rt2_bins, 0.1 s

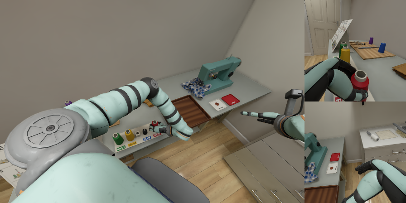R 470 -169 339, 45 59 -67, 49 -79 -36, 81, tips 13 -10 103, 18 89 104, 3 90 105. L 354 208 92, 46 63 -63, 81 -59 0, 35, tips 13 -15 105, 18 -62 105, 4 -63 105. Base. Head 32 47. Camera 83 41 683, 55 36 -76, 53 -85 -2

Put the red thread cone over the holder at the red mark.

0 128 128 128 128 128 128 0 128 128 128 128 128 128 128 128 128 128 128 129 128 128 128 187 128 135 129 128 124 129 128 125 129 128 128 128 128 128
